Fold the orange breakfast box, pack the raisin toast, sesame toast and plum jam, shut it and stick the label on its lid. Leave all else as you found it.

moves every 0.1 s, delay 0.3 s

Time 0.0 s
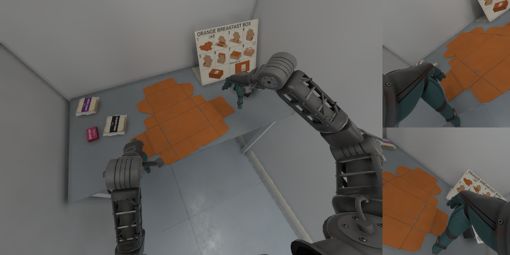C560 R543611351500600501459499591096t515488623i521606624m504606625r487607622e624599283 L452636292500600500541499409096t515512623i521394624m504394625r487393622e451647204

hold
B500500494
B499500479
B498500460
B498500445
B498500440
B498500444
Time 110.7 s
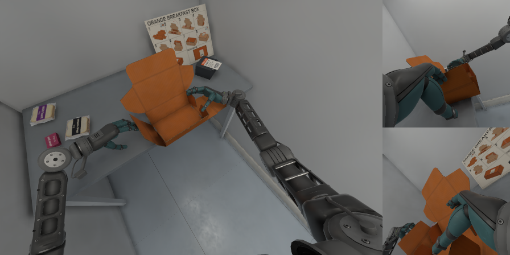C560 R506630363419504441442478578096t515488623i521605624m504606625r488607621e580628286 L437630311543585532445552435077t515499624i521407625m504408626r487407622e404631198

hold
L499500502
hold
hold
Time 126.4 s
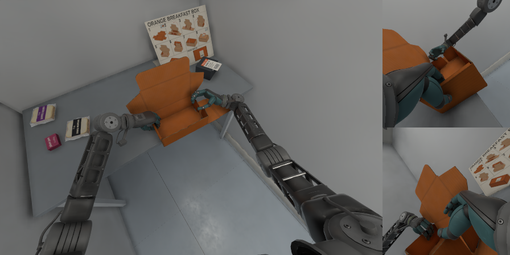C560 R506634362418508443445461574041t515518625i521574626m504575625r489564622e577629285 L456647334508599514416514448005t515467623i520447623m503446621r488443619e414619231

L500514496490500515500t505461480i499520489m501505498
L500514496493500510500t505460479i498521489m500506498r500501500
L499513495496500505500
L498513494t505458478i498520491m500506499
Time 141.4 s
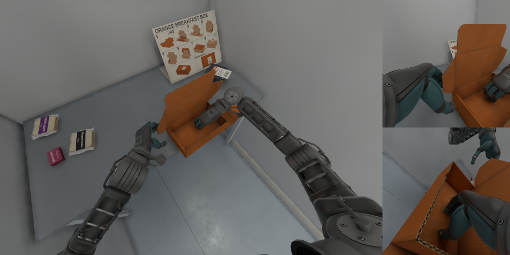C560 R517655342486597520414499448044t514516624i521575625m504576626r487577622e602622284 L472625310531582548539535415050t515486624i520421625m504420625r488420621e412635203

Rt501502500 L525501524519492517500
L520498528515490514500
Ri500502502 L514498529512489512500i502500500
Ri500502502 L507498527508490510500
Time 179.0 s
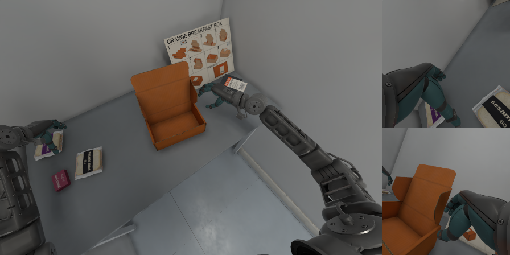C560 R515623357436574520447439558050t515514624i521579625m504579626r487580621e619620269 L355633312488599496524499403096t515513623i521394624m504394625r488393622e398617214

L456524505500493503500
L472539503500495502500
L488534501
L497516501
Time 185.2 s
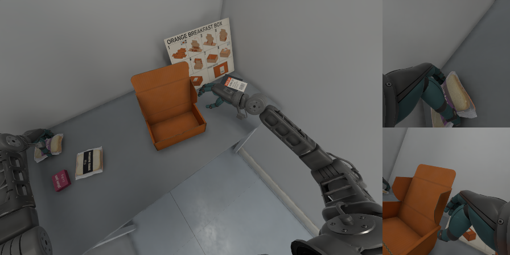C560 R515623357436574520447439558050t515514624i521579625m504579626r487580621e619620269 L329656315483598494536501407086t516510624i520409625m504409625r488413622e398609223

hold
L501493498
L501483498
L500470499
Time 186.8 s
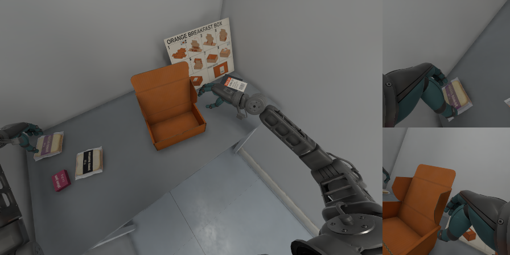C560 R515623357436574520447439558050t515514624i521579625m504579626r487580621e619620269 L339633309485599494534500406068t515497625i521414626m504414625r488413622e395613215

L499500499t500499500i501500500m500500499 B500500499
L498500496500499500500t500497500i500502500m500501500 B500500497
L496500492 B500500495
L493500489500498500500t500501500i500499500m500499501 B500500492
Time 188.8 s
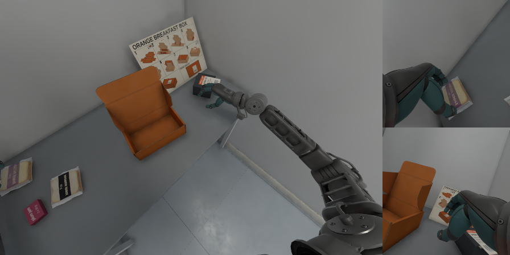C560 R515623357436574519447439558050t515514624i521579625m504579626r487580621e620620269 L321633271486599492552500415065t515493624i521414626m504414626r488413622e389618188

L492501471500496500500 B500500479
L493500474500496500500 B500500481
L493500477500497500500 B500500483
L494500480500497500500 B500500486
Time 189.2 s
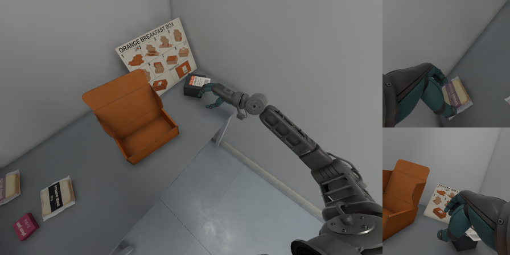C560 R515623357436574519447439558050t515514624i521579625m504579626r487580621e620620269 L316633258487599491558500419065t515493624i521414626m504414626r488413622e390618180

L495500483500498500500 B500500488
L497500486500498500500 B500500490
L497500490 B500500493
L498500494500499500500 B500500496
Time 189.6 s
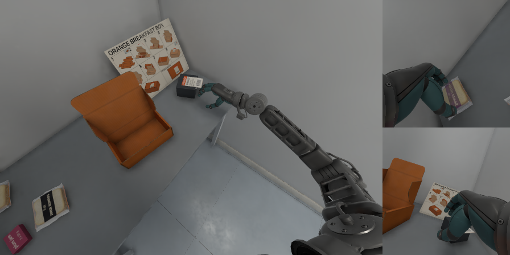C560 R515623357436574519447439558050t515514624i521579625m504579626r487580621e620620269 L313633249487599490561500421065t515493624i521414626m504414626r488413622e390619175

hold
hold
L500500500500499500500i500499500m500499500r500499500
L498502501500494500500t500512501i500487500m500487500r500488500
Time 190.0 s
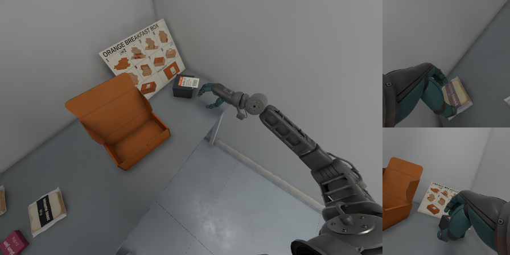C560 R515623357436574519447439558050t515514624i521579625m504579626r487580621e619620269 L312633245487599490563500422065t515493624i521414626m504414626r488413622e391619172

L497504501500488500500t500522498i500476496m500475497r500479498
L496505502500485500500t500528492i500472490m500467489r500470491
L496505502500484500500t503525488i500480490m500476489
L495505501500484500500t502516490i500486491
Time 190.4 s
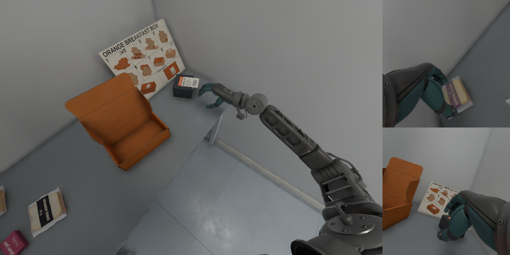C560 R515623357436574519447439558050t515514624i521579625m504579626r487580621e619620269 L312633245488599489569500427089t515505625i521400625m504401625r488401622e391619173

L495505501500484500500t499507494r500493495
L495505501500484500500r500496497
L496505502500484500500t498500500
L496505502500484500500
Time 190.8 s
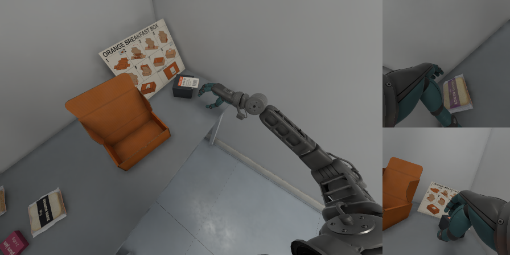C560 R515623357436574520447439558050t515514624i521579625m504579626r487580621e619620269 L310636246491599487583500444096t517529613i521378614m504377615r488379612e391620177

L496504501499484500500
L495504501499484500500
L495505501500485500500
L496505502500485500500
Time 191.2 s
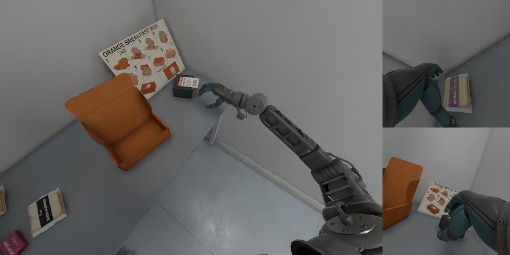C560 R515623357436574520447439558050t515514624i521579625m504579626r487580621e619620269 L308637246494599485593500465096t515529613i521377613m504377614r488377610e391620182

L496505501500484500500
L496505501500484500500
L495505501500484500500
L495505501499485500500
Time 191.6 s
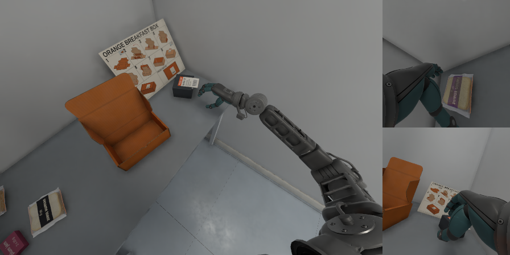C560 R515623357436574520447439558050t515514624i521579625m504579626r487580621e619620269 L307639247498599484599500486096t515529613i521377613m504377614r488376610e391620188

L495505501499485500500
L496505501500484500500
L496505501500484500500
L496505501500484500500
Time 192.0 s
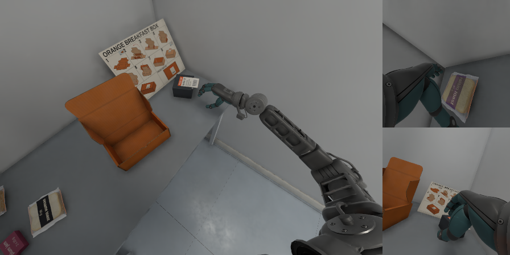C560 R515623357436574520447439558050t515514624i521579625m504579626r487580621e619620269 L305641247501599483600500508096t515529613i521377613m504377614r488376610e391618195

L495505501500484500500
L495505501500484500500
L496505501500485500500
L496505501499485500500
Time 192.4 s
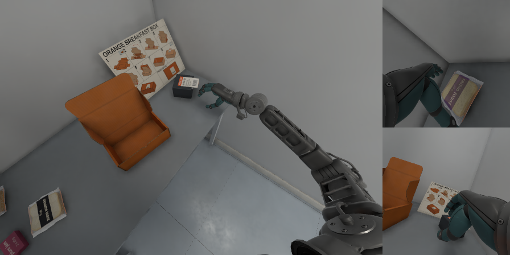C560 R515623357436574520447439558050t515514624i521579625m504579626r487580621e619620269 L303643248505599484595500530096t515529613i521377613m504377614r488376610e390614202

L495505501499484500500
L495505501500484500500
L496504501500485500500
L497503500500491500500
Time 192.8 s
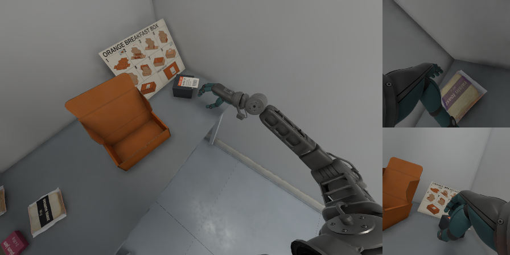C560 R515623357436574520447439558050t515514624i521579625m504579626r487580621e619620269 L302646248509598485587500550096t515529613i521377613m504377614r488376610e389608210

L499501500
hold
L501500500500500500500
L500500500
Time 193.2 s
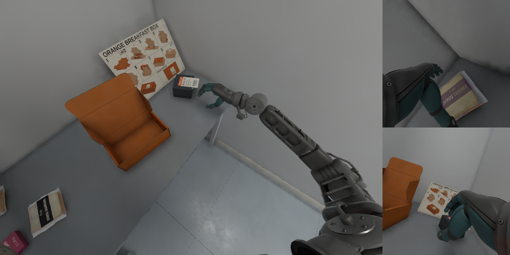C560 R515623357436574520447439558050t515514624i521579625m504579626r487580621e619620269 L301647248511598486579500562096t515529613i521377613m504377614r488376610e389602215

hold
L498506501t500493504i500512508m500512508r500511508
L497517503t500488507
L497524503500501500500i500512508m500512508r500512508
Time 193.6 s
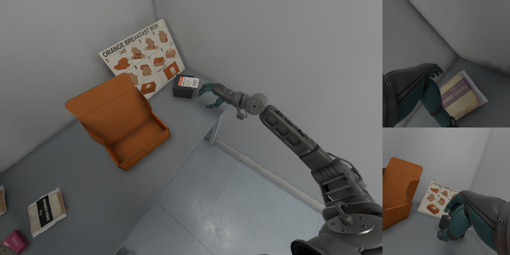C560 R515623357436574520447439558050t515514624i521579625m504579626r487580621e619620269 L301647248511598486579500562096t515529613i521377613m504377614r488376610e389602215

L498524502t500493504i500512506m500512505r500512505
L499517500i500512505m500512503r500512503
L500509500t500496502i500512502m500512501r500511502
Lt500494503i500509501m500512500r500513501
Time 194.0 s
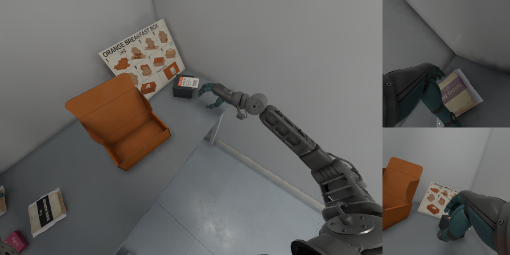C560 R515623357436574520447439558050t515514624i521579625m504579626r487580621e619620269 L300654249511598486579500561096t515518620i521391623m504391624r488391620e389600218

Lt500490504i500512500m500512500r500513500
Lt500488503i500513500m500512500r500511500
Lt500488502i500511500m500505500r500505500
Lt500495501i500506500m500505500r500505500
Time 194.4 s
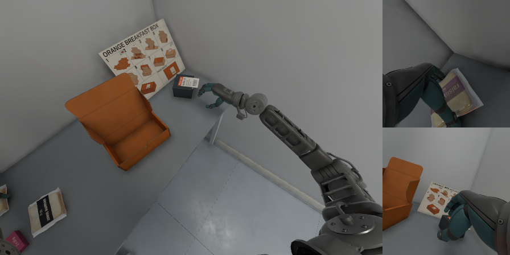C560 R515623357436574520447439558050t515514624i521579625m504579626r487580621e619620269 L300657249510598486579500561093t515514622i521405625m504406625r488406622e389599218

Lt500495501i500502500m500501500r500508500
Lt500490502i500505500m500503500
hold
hold
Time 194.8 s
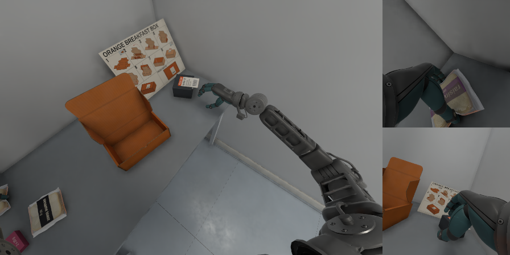C560 R515623357436574519447439558050t515514624i521579625m504579626r487580621e619620269 L300657249511598486579500561083t515510623i521412625m504412625r488412622e389599218

Lt500491502m500503500r500504500
hold
Li500504500
hold
hold
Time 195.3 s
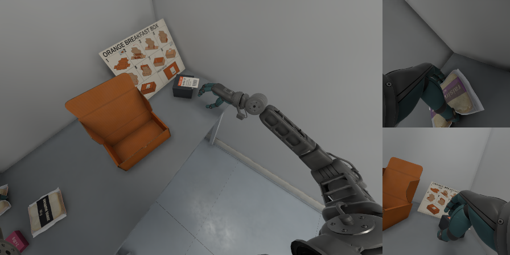C560 R515623357436574519447439558050t515514624i521579625m504579626r487580621e619620269 L300657249511598486579500561076t515506625i521414625m504414625r488416622e389600218

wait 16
L500497500
L500493500
L500490500
L500490500t500493501
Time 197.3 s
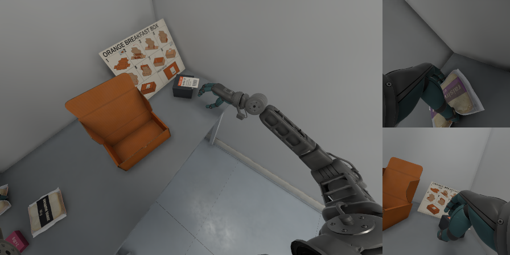C560 R515623357436574519447439558050t515514624i521579625m504579626r487580621e619620269 L300657249511598486579500561076t515505625i521415625m504414625r488416622e389600218

L500488500m500501500
L500486500
L500485500
L500486500r500502500
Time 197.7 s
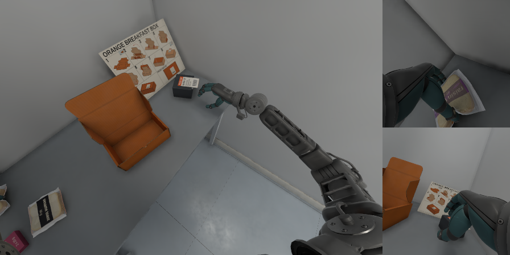C560 R515623357436574519447439558050t515514624i521579625m504579626r487580621e619620269 L300653249511599486579500561075t515505625i521415625m504414625r488416622e389600217

L500491500t500497500i500502500m500502500r500502500
L500496500
Lt500496499i500498500m500501500r500496500
Lt500494499
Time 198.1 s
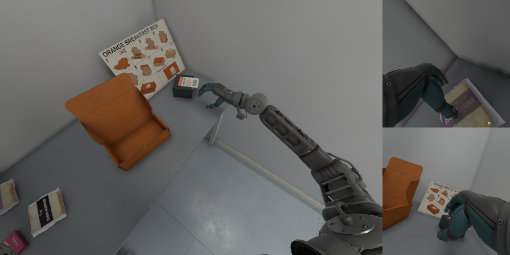C560 R515623357436574519447439558050t515514624i521579625m504579626r487580621e619620269 L300647249510599486579500561067t515499626i521418625m504415625r488419622e388600217

Lt500504499i500499500
Lt500501500i500502500m500501500
Lt500510500i500493499m500492499r500491499
Lt500524494i500473494m500472494r500474494
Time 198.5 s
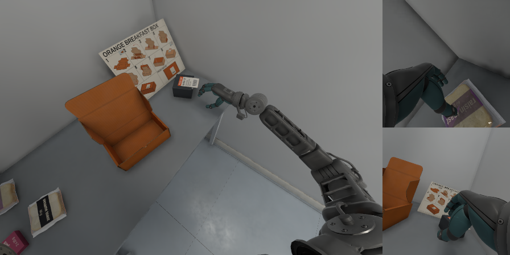C560 R515623357436574519447439558050t515514624i521579625m504579626r487580621e619620269 L300647249511598486579500561062t515493625i521416625m504416625r488416622e388600217

Lt500534486i500461487m500462488r500462487
Lt503531483i500464484m500465485r500470488
Lt500518487r500483492
Lt499506494i500490493m500491494r500490494
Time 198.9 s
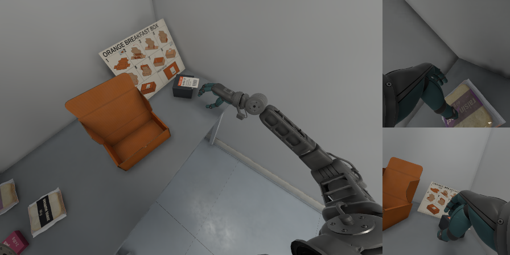C560 R515623357436574519447439558050t515514624i521579625m504579626r487580621e619620269 L300647249511598486579500561096t515512623i521400622m504398623r488398619e388600217

Lt498502497m500496497r500493495
hold
L501500501m500499499
L510505509506497502500
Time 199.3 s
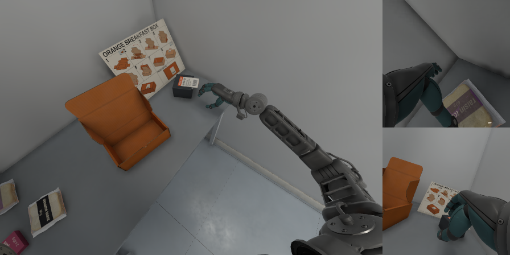C560 R515623357436574519447439558050t515514624i521579625m504579626r487580621e619620269 L300647249511598486579500561096t515536608i521371608m504371609r488372607e388600217

L522511520513494504500
L523519518512495504500
L513523509507497502500
L503517502
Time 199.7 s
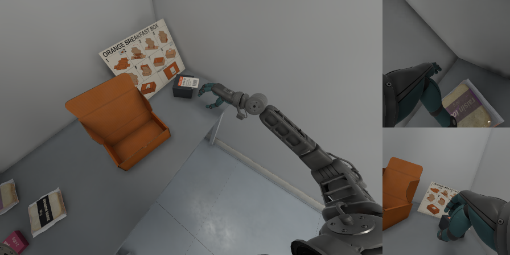C560 R515623357436574520447439558050t515514624i521579625m504579626r487580621e619620269 L302648252509599492578498563096t515536606i521370607m504369608r488369604e391606215

hold
hold
hold
Lt500497503i500504503m500504503r500504503
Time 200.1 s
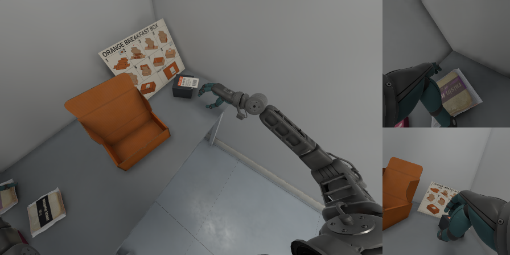C560 R515623357436574519446439558050t515514624i521579625m504579626r487580621e619620270 L307655256506600501575495566096t515536606i521370607m504369608r488369604e393611214

L500500500t500490509i500512510m500512510r500513510
L500501501t500488510m500512510
Lt500490508i500512509m500512509r500512509
Lt500493504i500506504m500505504r500504503
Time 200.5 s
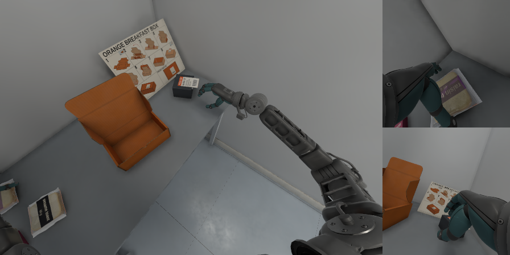C560 R515623357436574519446439558050t515514624i521579625m504579626r487580621e619620269 L307655256507600501575494566096t515535608i521372609m504372610r488371606e393611214

L500500500499500501500t500495502i500504502m500504502r500503503
Lt500498501i500504501
L500501500500500500500t500507495i500501500
L500502500t500502499i500499500r500501500
